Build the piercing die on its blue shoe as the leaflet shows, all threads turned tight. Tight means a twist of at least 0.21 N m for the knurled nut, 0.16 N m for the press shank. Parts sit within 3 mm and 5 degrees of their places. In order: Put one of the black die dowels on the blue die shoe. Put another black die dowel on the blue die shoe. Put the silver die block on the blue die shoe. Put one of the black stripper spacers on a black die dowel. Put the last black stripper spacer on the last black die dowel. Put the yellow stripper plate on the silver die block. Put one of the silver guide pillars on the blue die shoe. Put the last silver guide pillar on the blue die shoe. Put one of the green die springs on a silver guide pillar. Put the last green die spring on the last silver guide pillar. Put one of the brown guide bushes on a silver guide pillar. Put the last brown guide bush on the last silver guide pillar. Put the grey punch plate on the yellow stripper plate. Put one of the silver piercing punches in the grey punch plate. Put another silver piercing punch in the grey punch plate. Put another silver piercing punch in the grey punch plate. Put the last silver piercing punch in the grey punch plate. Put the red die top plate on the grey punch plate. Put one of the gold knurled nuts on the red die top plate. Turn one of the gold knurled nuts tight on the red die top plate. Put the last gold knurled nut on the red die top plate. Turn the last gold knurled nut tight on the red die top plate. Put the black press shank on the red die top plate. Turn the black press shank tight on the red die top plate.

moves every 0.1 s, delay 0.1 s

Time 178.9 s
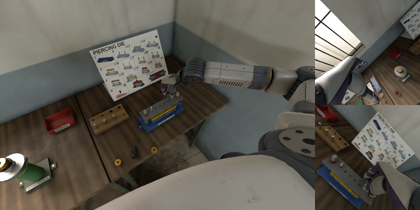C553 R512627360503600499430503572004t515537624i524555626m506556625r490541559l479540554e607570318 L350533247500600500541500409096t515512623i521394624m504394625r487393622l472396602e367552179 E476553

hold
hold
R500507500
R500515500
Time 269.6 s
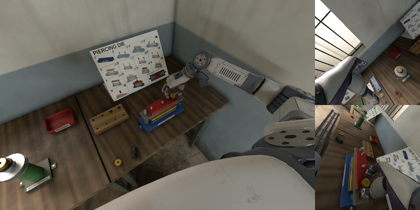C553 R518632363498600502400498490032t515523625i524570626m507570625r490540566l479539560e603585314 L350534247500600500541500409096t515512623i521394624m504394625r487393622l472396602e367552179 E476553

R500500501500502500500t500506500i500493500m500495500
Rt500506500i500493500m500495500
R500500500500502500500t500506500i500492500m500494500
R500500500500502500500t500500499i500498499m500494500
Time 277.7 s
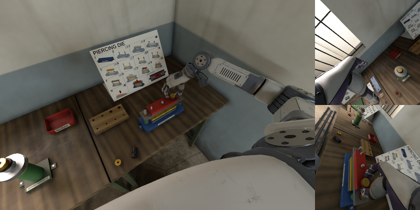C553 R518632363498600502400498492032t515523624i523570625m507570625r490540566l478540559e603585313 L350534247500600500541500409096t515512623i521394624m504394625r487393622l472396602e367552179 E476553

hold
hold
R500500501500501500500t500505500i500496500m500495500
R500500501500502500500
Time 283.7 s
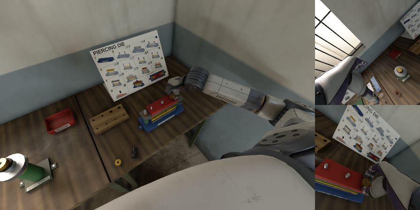C553 R518632363498600502465497594019t514530624i524564625m506563625r491540558l479541553e606592306 L350534247500600500541500409096t515512623i521394624m504394625r487393622l472396602e367552179 E476553

R500499501499539500500
R500499501499526500500m500495498r500501499l500501499
R500499500500513499500
hold
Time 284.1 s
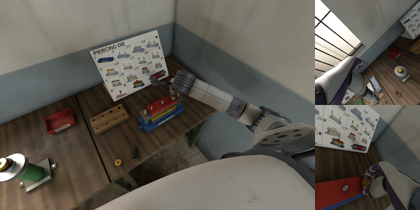C553 R518632363497600502510498599019t514529624i524564625m506563625r490542557l478542551e594604307 L350534247500600500541500409096t515512623i521394624m504394625r487393622l472396602e368552179 E476553

Rr500502499
hold
R500499501500499500500t502509498i499495499m500497499r500501500
R500499501500495500500t500502500i500499500m500499500r500499500
R500498501500490500500t500499500i500502500m500502500
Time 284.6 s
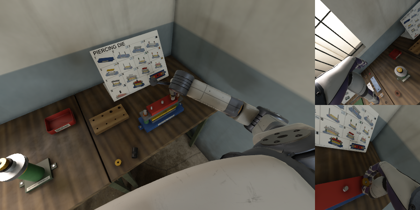C553 R518632363499600502511498599019t515529624i524564625m506563625r490543556l478542551e592605308 L350534247500600500541500409096t515512623i521394624m504394625r487393622l472396602e367552179 E476553

R500498500500481500500t500497500i500504500m500504500r500499500
R500498500500471500500t500496500i500505500m500506500r500499501l500499501
R501500499500461499500t500496499m500505500r500497503l501498503
R501500499501455499500t500498500r500499506l501497504
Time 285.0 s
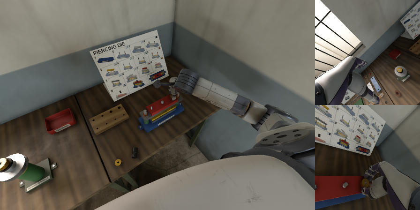C553 R518631363498600502489498599027t514525625i524568626m506567625r490542556l478542551e598600307 L350534247500600500541500409096t515512623i521394624m504394625r487393622l472396602e367552179 E476553

R501500499501452500500r500499505l501499505
R500500500500452500500l500499503
R500500500500451500500t501500500r500500502
R500500501501451500500r500500502l500500502
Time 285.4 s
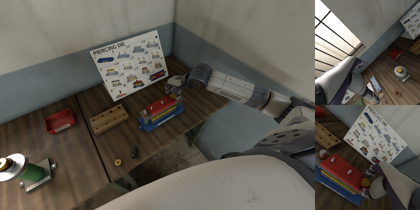C553 R518631363499600502434498575032t514523625i524570626m506570625r490540562l479539557e608587306 L350534247500600500541500409096t515512623i521394624m504394625r487393622l472396602e367552179 E476553

R500501501501451500500r500500502
R500501500500453500500r500500502
R499502500500459500500r500500502l500500501
R499502500500468501500
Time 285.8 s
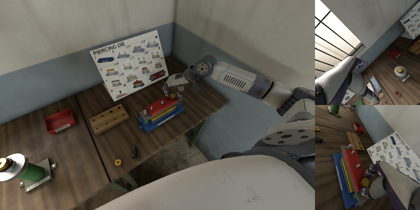C553 R518632363499600502402499520032t515523625i524570626m506570625r490540564l478539558e607583310 L350534247500600500541500409096t515512623i521394624m504394625r487393622l472396602e367552179 E476553

R499501500500482500500
R500500500500492500500
hold
hold
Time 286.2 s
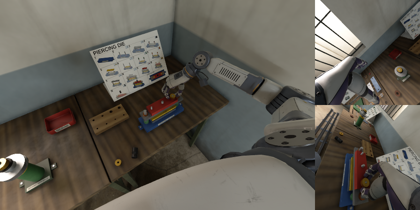C553 R518632363498600502400498491032t515523625i524570626m506570625r490540566l478539559e603586313 L350534247500600500541500409096t515512623i521394624m504394625r487393622l472396602e367552179 E476553

R501500500500501500500t500503500i500497500m500498500
R501500500500502500500t500506500i500494500m500495500
R500500500500503500500i500494500
Rt500505500i500494500m500495500
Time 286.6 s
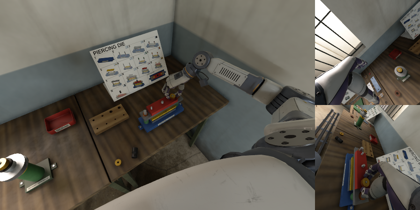C553 R518632363498600502400498491026t515526625i524567626m506568625r490540566l478539559e603586313 L350534247500600500541500409096t515512623i521394624m504394625r487393622l472396602e367552179 E476553

R500500500500502500500t500502500i499499499m501495500
R501501500500503500500i499497499m500499499
R501501500500511500500t501507498i499494498m500498498r500501499
R501500500500520500500t501511497i499492498m500496498r500500497l501500497
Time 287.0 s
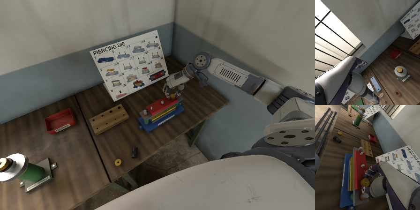C553 R518632363498600502400498495022t515528625i524565626m506564626r490540566l478539559e604585313 L350534247500600500541500409096t515512623i521394624m504394625r487393622l472396602e367552179 E476553

R501500500499533500500
R501500500499542501500t502510497r500500497e514497486
R500500500499548501500t502511497i499491498m500494498r500500497l501501498
R500500499500549501500t503513496i498490497l501501498
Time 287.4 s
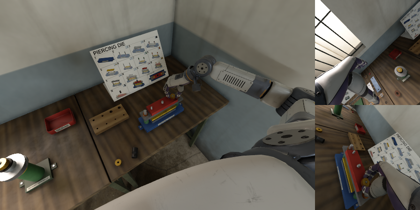C553 R518632363499600501405498532020t514530624i524565626m506564625r491540563l479539556e609583309 L350534247500600500541500409096t515512623i521394624m504394625r487393622l472396602e367552179 E476553

R500500500500550501500r500500497l500500498
R500500500500551501500l500500498
R500500500499552501500m499494498r499501497l500500498
R500500500499551500500
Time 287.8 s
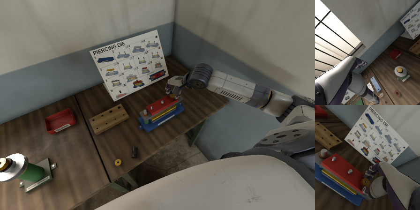C553 R518632363498600502445498583019t514530624i524564626m507564625r491540559l479540554e608589306 L350534247500600500541500409096t515512623i521394624m504394625r487393622l472396602e367552179 E476553

R500499501499546500500l500501498
R500499500500538500500
R500499500500524500500t503514496i499491498r500501499l500501499
R500499500500512499500
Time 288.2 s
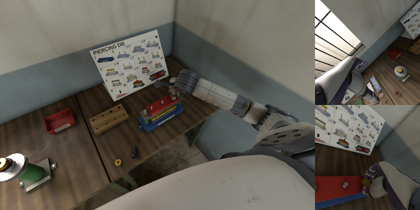C553 R518632363497600502502498600019t515529624i524564625m506563625r490541557l479541551e595602307 L350534247500600500541500409096t515512623i521394624m504394625r487393622l472396602e368552179 E476553

Rt503511497i499493498m500498499r500501499
Rt503510498r500502499
hold
hold
hold
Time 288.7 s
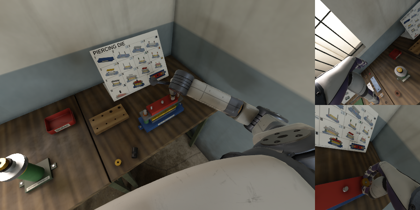C553 R518632363499600502512498599020t515529624i525564626m506563625r490543556l478541551e592605308 L350534247500600500541500409096t515512623i521394624m504394625r487393622l472396602e367552179 E476553

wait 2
R500498500500496500500t502507498i499496499m500499499
R500498500500491500500t500501500i500499500m500499500
R501497500500482500500t500498500i500502500m500502500
R501497500500473500500t500496500i500504500m500504500
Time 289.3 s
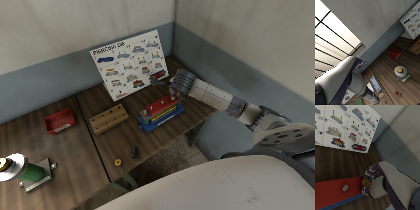C553 R518631363498600502505498600021t515527625i525564626m506563625r490543556l478541551e593604308 L350534247500600500541500409096t515512623i521394624m504394625r487393622l472396602e367552179 E476553

R500498499500463500500t500495500i500506500m500506500r500499501l500499501
R500500499501456499500i499505500r500499502l501498503
R500500500501453499500t500499500i499502500r500498506l501498505
R501500500501451500500r500499504
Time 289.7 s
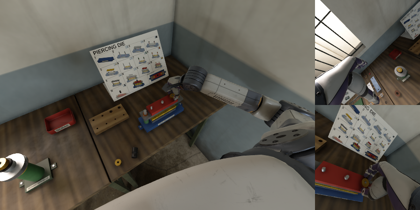C553 R518631363499600502456498590032t515523625i524570626m506569625r490542558l479540553e604594306 L350534247500600500541500409096t515512623i521394624m504394625r487393622l472396602e367552179 E476553

R500500500500451500500
R501500500500452500500r500498503l500500502
R500501500500452500500r500498503
R500501501500452500500r500499503l500500502
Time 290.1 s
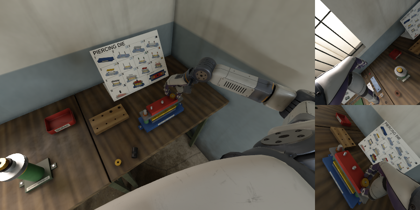C553 R518631363500600502411499546032t515523625i524570626m506570625r490540563l479539557e610583308 L350534247500600500541500409096t515512623i521394624m504394625r487393622l472396602e367552179 E476553

R499502500501457501500l500500502
R499502500500465501500r500501501
R500502500500479500500r500501501
R500500500
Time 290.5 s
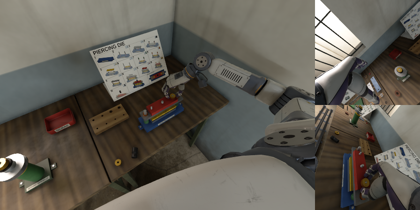C553 R518631363498600502400498495032t515523625i524570626m506570625r490540565l478539559e605585312 L350534247500600500541500409096t515512623i521394624m504394625r487393622l472396602e367552179 E476553

R500500499500498500500r500500501
hold
hold
hold
hold
